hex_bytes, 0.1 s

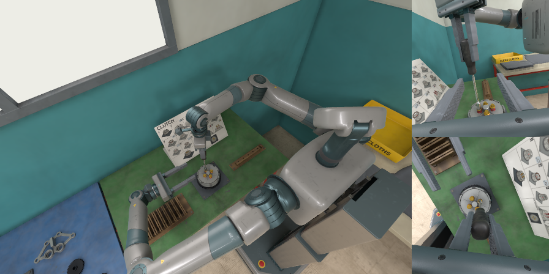R -74 793 501, 0 100 0, 0 0 100, 29. L -146 834 425, 84 3 54, 54 0 -84, 70. Base. Camera 1065, -6 80 60, 100 8 0

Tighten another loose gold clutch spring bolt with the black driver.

7F47FD8007FF7FDACBFFF800800800800800800739800800800
